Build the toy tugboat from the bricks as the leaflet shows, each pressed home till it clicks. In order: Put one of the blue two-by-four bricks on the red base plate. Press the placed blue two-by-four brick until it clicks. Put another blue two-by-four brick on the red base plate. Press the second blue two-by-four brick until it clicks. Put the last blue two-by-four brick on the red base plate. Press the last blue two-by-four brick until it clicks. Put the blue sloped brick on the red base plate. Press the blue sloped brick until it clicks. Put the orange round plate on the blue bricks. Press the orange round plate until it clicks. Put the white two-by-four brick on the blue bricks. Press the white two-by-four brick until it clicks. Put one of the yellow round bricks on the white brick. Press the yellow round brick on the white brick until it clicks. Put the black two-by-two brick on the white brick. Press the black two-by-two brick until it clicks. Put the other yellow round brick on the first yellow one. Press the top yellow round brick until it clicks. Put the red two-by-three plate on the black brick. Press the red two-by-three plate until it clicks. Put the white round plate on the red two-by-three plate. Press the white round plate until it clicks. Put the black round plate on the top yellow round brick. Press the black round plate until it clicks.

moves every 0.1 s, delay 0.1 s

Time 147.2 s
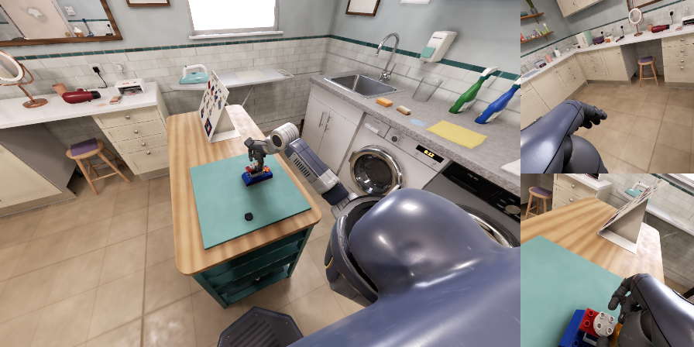C545 R492623386477597492461498592024t515518607i517570608m507544568r490542560l479540555e567609319 L391586220495592539592519465096t515512623i521394624m504394625r487393622l472396602e449603150 E467545

Rt501503500m500500505r500500502l500500503
Rr500500502
Rr500500502
Rr500500502
Rt501508500i501492500r500499502l500499501
R501500499t501512500i501488500
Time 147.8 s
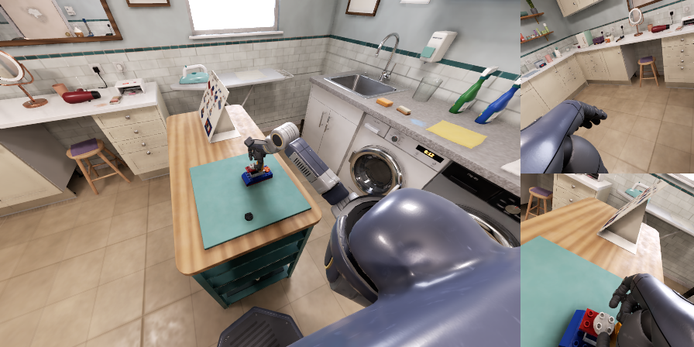C545 R492623386477597492461498592021t516522606i517572608m507544574r490542565l478540559e567609319 L391586220495592539592519465096t515512623i521394624m504394625r487393622l472396602e449603150 E467545

R501501499500501500500i501488500
Ri501495500
R500501499t500504500i500497500
Rt500495500i501497499
R501501499t500500497i501491496m500500498r500500498l501501498
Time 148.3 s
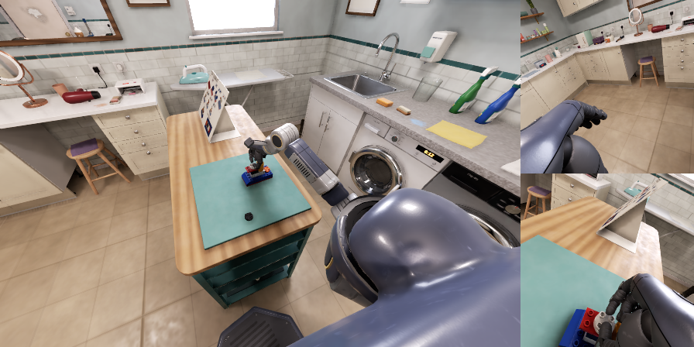C545 R492623386477597492462498592002t517535607i518560608m507544574r490541566l478539560e567609319 L391586220495592539592519465096t515512623i521394624m504394625r487393622l472396602e449603150 E467545

R501501499t500501500i500499500m499500500r500499500l501500500
R501503499t501506498i501496498m499500499r500500499l501500499
R501507499t500501501i499504502m500500501r500500501l500500501
R501510500t500501501m500500501
R501512500l500500501e502503496
